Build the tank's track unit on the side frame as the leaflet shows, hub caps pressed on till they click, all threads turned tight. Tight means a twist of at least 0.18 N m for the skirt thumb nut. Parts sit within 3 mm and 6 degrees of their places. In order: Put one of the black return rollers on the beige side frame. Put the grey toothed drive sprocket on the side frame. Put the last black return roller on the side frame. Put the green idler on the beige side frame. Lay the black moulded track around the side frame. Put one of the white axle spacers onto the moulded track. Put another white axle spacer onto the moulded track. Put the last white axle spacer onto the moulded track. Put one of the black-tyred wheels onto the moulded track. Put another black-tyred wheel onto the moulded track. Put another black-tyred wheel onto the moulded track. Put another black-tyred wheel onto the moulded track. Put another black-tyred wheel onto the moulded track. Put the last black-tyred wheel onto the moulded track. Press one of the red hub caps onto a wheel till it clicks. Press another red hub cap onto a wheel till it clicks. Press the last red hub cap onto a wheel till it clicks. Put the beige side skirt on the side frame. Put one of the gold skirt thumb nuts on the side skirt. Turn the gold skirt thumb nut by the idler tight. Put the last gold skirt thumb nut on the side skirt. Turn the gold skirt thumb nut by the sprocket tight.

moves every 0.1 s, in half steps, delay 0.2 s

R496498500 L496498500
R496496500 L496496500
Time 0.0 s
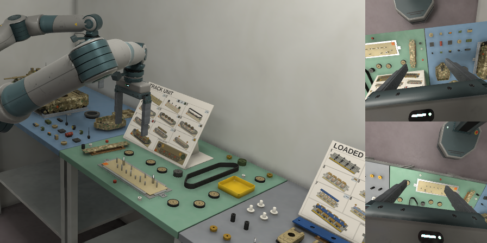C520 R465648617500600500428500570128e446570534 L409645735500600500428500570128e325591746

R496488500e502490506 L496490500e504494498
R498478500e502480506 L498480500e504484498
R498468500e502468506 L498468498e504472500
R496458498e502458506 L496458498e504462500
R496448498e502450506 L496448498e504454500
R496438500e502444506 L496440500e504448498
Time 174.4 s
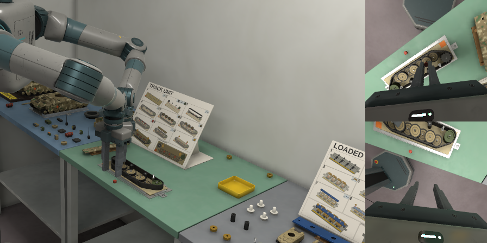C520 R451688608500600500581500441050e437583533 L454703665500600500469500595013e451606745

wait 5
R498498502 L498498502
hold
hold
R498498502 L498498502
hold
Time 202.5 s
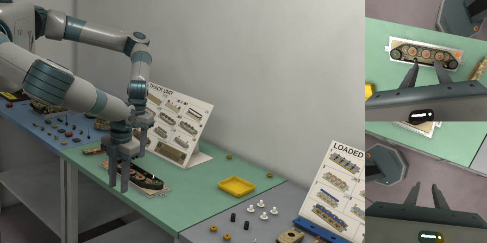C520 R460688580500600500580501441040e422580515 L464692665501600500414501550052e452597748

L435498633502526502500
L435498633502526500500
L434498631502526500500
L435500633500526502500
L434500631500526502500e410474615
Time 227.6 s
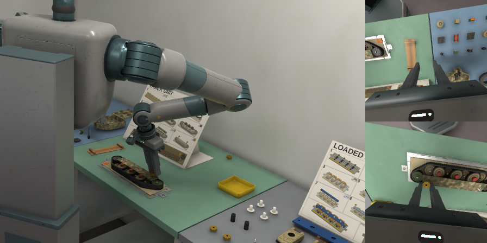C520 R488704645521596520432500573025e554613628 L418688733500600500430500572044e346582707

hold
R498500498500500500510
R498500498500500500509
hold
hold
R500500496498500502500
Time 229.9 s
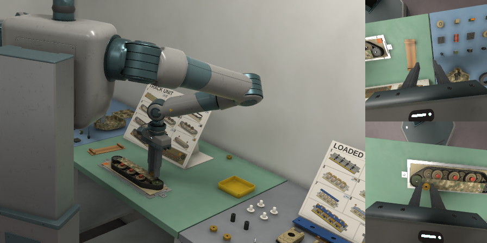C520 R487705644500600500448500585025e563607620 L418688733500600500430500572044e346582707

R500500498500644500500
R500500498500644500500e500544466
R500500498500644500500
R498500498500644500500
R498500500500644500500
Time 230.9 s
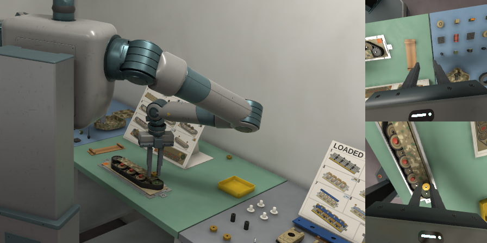C520 R487705644500600500600500505025e562626605 L418688733500600500430500572044e346582707

R500500500502644500500
R500500500502644500500e485542471
R500500500500644500500
R500500500500636500500
R500500500500598500500
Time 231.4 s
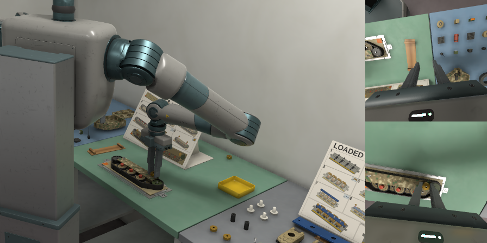C520 R487705644500600500555500416025e559635598 L418688733500600500430500572044e346582707

R500500498500554498500
hold
hold
hold
hold
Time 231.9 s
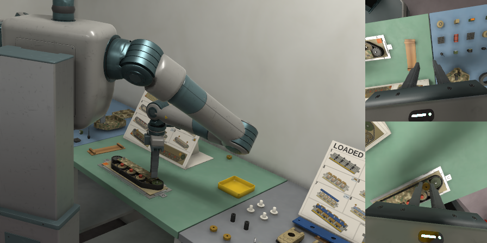C520 R487705644500600500514500401025e557639596 L418688733500600500430500572044e346582707

R500500498500452500510
R500500498500404500508e515464525
R500498500500368500500
R500496500502356500500
R498498498500354500500e518452537
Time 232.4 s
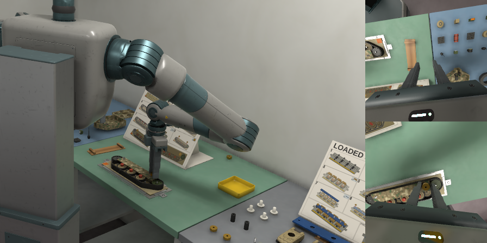C520 R487706644500600500553500415033e559635598 L418687733500600500430500572044e346582707

R498498498500354500500
R498498498500352500500
R500498498500352500500
R500498498500352500500e510452536
R500498498500352500500
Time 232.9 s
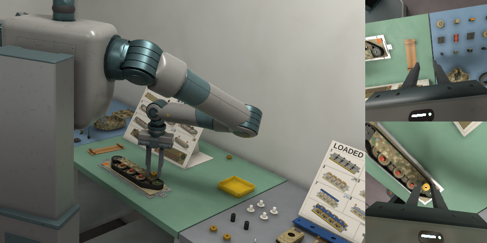C520 R487706644500600500600500506033e562626605 L418688733500600500430500572044e346582707

R498498498500352500500
R498498498500352500500e504452538
R498498498500352500500
R500496498500352500500
R498498498500352500500e498452540
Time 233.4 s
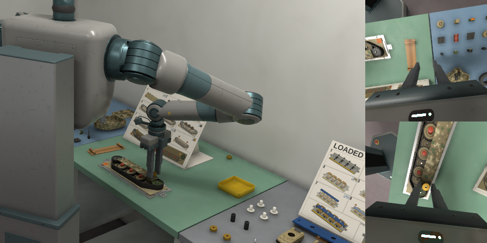C520 R487706644500600501543499590033e563616613 L418688733500600500430500572044e346582707

R498498498500352500500
R498498498500352500500
R500498498500352500500e490446545
R500498498500352498500
R500498498500352498500
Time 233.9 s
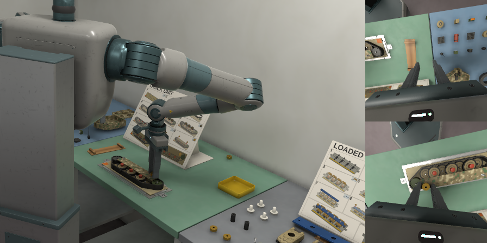C520 R487706644499600501441499581033e563606620 L418688733500600500430500572044e346582707

R500498498500354498500e481442551
R498498498500360498500
R500498498500400500500
R500498498498446500467
hold
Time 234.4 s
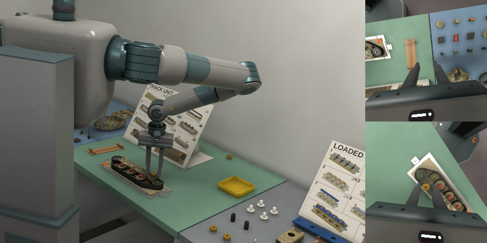C520 R487706644500600501400500494033e559596630 L418688733500600500430500572044e346582707

hold
hold
R500498498500508500500
R498498498500548500500
R498498498500592500500
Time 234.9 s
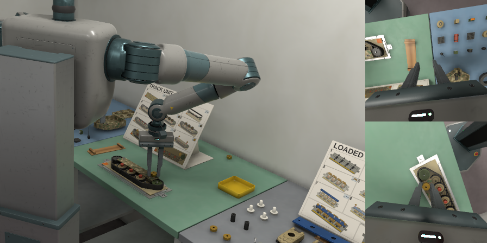C520 R487705644500600500401500487025e559594631 L418688733500600500430500572044e346582707

R500498498500628500500e516546461
R498498498500642500500
R498498498500646500500
R498498498500648500500
R498498498500648500500e510548459
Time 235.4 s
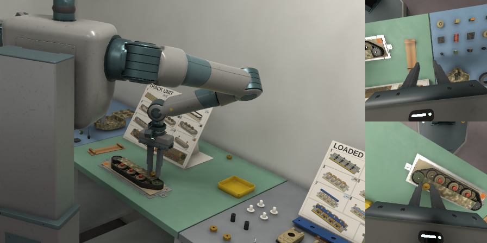C520 R487706644500600500423500564025e562604623 L418688733500600500430500572044e346582707

R498498498500648500500
R498498498500648500500
R498498498500648500500e502544464
R498498498500648502500
R498498498500648500500
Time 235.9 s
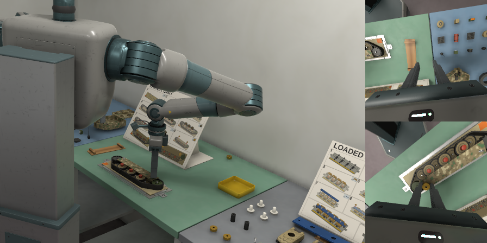C520 R487706644500600500520500598025e563615614 L418688733500600500430500572044e346582707

R498498498500648500500e498544466
R500498498500648500500
R500498500500648500500
R500496500500648500500e492540468
R500496500500648500500
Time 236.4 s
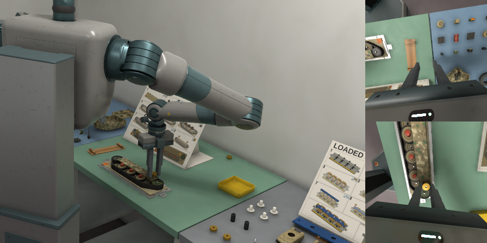C520 R487706644500600500595500530025e562624607 L418688733500600500430500572044e346582707

R500496500502648500500
R500496500502648500500e486542469
R500496500500648500500
R500496500500648500500
R500496500500640500500e481542471
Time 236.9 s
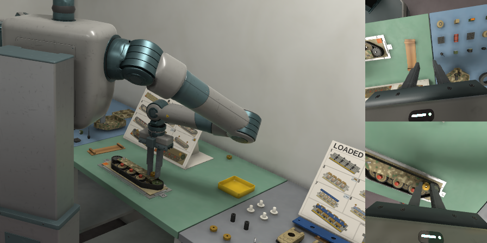C520 R487706644500600500572500431025e560633600 L418688733500600500430500572044e346582707

R500496500500600498500
R500496498500554498500
hold
hold
hold
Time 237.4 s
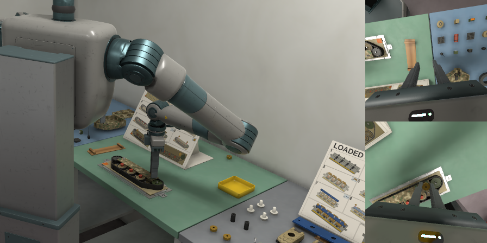C520 R487706644500600500515500401025e557639595 L418688733500600500430500572044e346582707

hold
R500496498500452500510
R500496498500404500508
R500496498502368500500e520454535
R500498498502356500500
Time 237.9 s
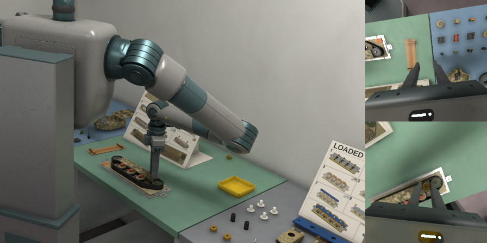C520 R487705644500600500535500406035e558637597 L418688733500600500430500572044e346582707

R498498498500352500500
R498498498500352500500e514452537
R498498498500352500500
R500498498500352500500
R500498498500352500500e510452536
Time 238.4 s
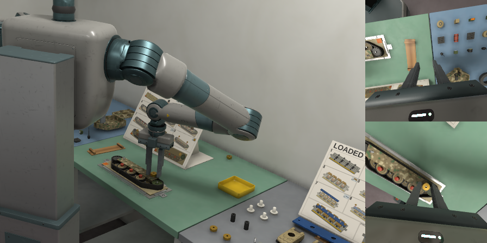C520 R487705644500600500599500485033e561628604 L418688733500600500430500572044e346582707

R500498498500352500500
R500498498500352500500
R498498498500352500500e504452538
R498498498500352500500
R498498498500352500500
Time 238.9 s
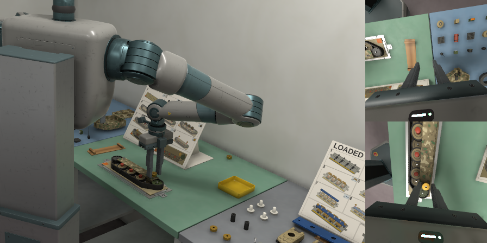C520 R487705644500600500561500579033e563618611 L418688733500600500430500572044e346582707

R498498498500354500500e498452540
R498498498500354500500
R500498498500352500500
R500498498500352500500e492446544
R500498498500352500500
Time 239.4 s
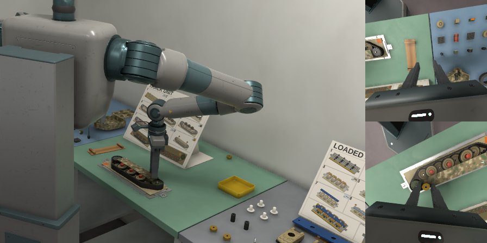C520 R487705644500600500460499592033e563609619 L418688733500600500430500572044e346582707

R498498498500352498500
R500498498500352498500e481442551
R500498498500360498500
R500498498500400500500
R500498498500446500467
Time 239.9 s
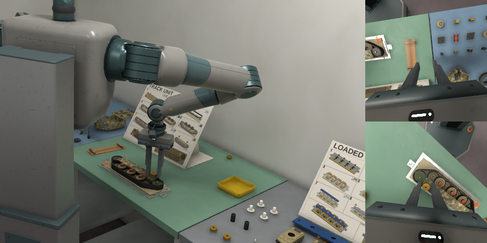C520 R487705644500600501400500509033e560597628 L418687733500600500430500572044e346582707

hold
hold
hold
R500498498500508500500
R500498498500548500500
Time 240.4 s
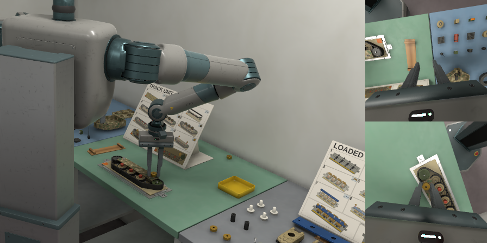C520 R487705644500600500401500486025e559595630 L418688733500600500430500572044e346582707

R500498498500592500500e511534473
R500498498500628500500
R498498498498642500500
R498498498498646500500e512548461
R498498498500646500500
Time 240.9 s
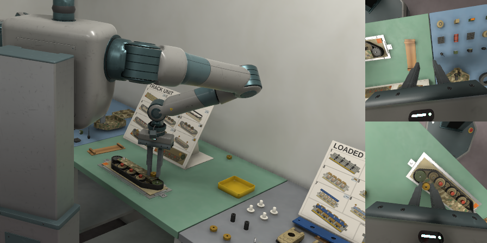C520 R487706644500600500412500547025e561602625 L418688733500600500430500572044e346582707

R498498498500648500500
R498498498500648500500
R498498498500648500500e504548462
R498498498500648500500
R498498498500648500500
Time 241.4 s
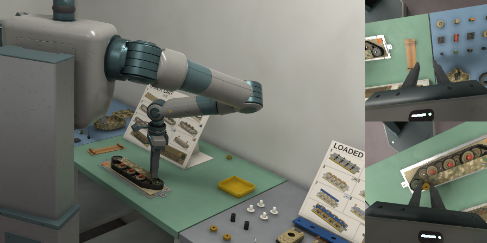C520 R487706644500600500498500600025e563613616 L418688733500600500430500572044e346582707

R498498498500648500500e498542466
R500498498502648500500
R500498498502648500500
R500498500500648500500e494542468
R500496500500648500500
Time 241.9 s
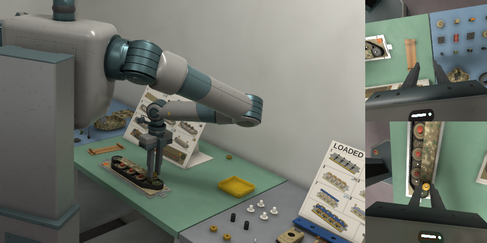C520 R487706644500600500587500550025e562622608 L418688733500600500430500572044e346582707

R500496500500648500500
R500496500502648500500e488542469
R500496500502648500500
R500496500500648500500
R500496500500648500500e482542469
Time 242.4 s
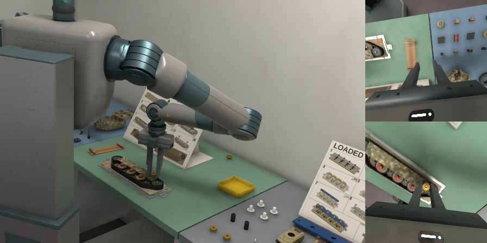C520 R487706644500600500585500448025e560632601 L418688733500600500430500572044e346582707

R500496500500640500500
R500496500500602498500
hold
hold
hold
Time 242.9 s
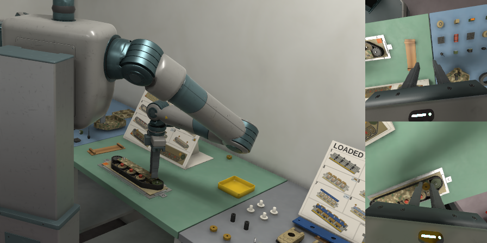C520 R487706644500600500517500401025e557639595 L418688733500600500430500572044e346582707

hold
hold
R500496498500452500510
R500496498500404500508e517464527
R500496498502368500500
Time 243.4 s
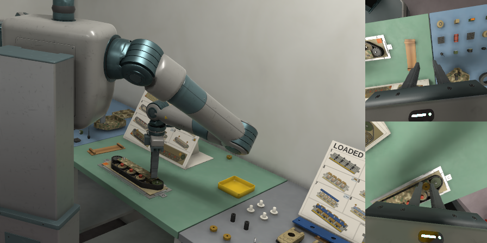C520 R487706644500600500519500402025e557639596 L418688733500600500430500572044e346582707

R500498498502356500500
R498500498500352500500
R498498498500352500500e514452537
R498498496500352500500
R500498498500352500500
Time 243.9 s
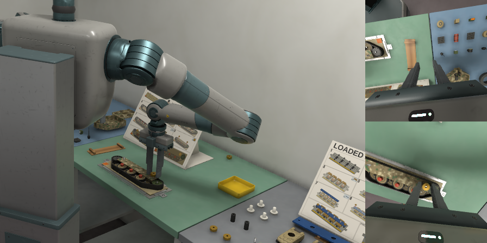C520 R487705644500600500593500464033e561630602 L418688733500600500430500572044e346582707

R500498498500352500500e510452538
R500498498500352500500
R500498498500352500500
R498498498500352500500e504452538
R498498498500352500500
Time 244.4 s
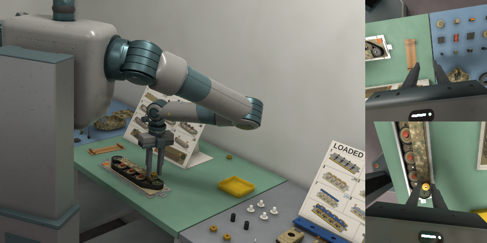C520 R487706644500600500576500564033e563621609 L418688733500600500430500572044e346582707

R498498498500352500500
R500498498500352500500e498450540
R498498498500352500500
R500498498500352500500
R498498498500352500500e492446544
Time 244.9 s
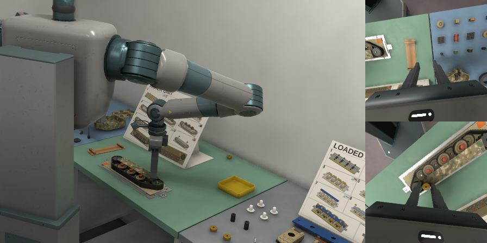C520 R487706644500600500480500598033e563611617 L418688733500600500430500572044e346582707

R500498498500352500500
R498496498500352498500
R500498498500354498500e483442551
R500498498500360498500
R500498498500400500500
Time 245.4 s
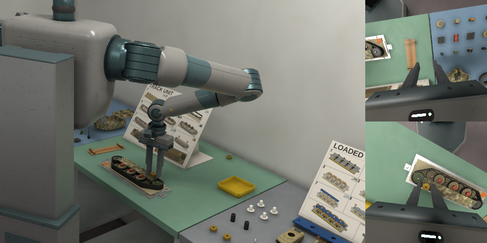C520 R487706644500600500404500529033e561600626 L418688733500600500430500572044e346582707

R500498498500446500467
hold
hold
hold
R500498496500508500500
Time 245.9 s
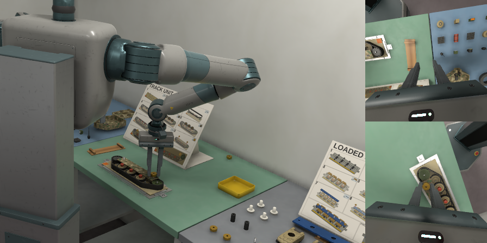C520 R487705644500600501401500486025e559595630 L418688733500600500430500572044e346582707

R500498496498548500500
R500498496498592500500e513534471
R500498498498626500500
R498498498500642500500
R498498498500648500500e512554457
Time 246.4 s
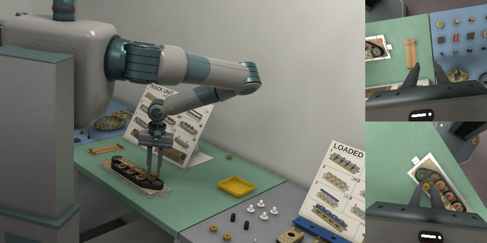C520 R487705644500600500404500527025e561599626 L418688734500600500430500572044e346582707

R498498498500648500500
R498498498500648500500e508546462
R498498498500648500500
R498498498500648500500
R498498498500648500500e502546464
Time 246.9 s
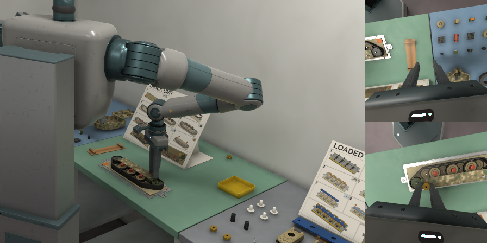C520 R487706644500600500477500597025e563610618 L418687733500600500430500572044e346582707

R498498498502648500500
R498498500502648500500
R498498500502648500500e496542466
R498498500502648500500
R498498500502648500500
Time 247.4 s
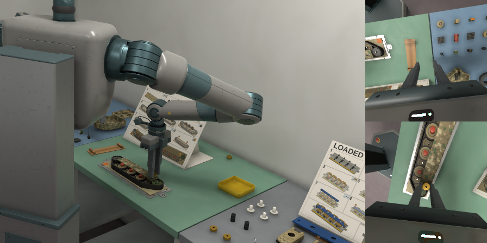C520 R487706644500600500574500567025e563621610 L418688733500600500430500572044e346582707

R500498500500648500500e492542468
R500498500500648500500
R500498500500648500500
R500498500502648500500e486542469
R500498500502648500500
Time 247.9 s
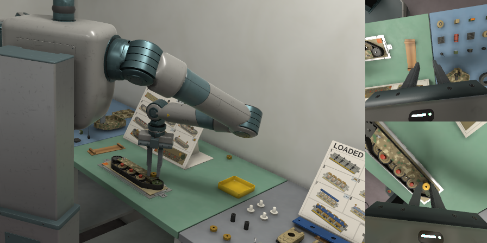C520 R487706644500600499594500467025e561630603 L418688733500600500430500572044e346582707

R500498500500648500500
R500498498500640500500
R498498498500600500500
R498498498500556500500
hold
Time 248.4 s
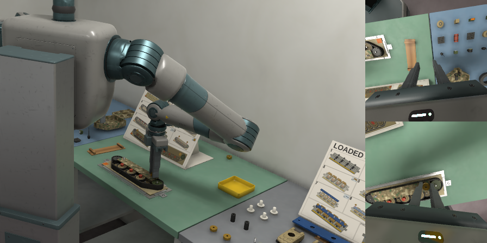C520 R487706644500600500523500403023e557639596 L418688733500600500430500572044e346582707

hold
hold
hold
R498498498500452500510e509478520
R498498498500404500500
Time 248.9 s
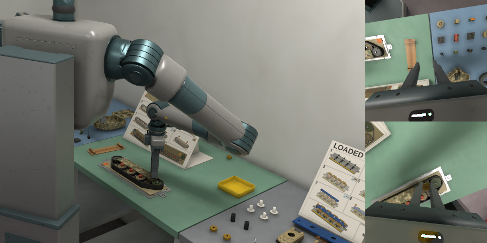C520 R487706644500600500514500401023e557640595 L418688733500600500430500572044e346582707

R500498498500368498500
R500498498500356500500
R500498498500354500500e516452535
R500498498500352500500
R500498498500352500500
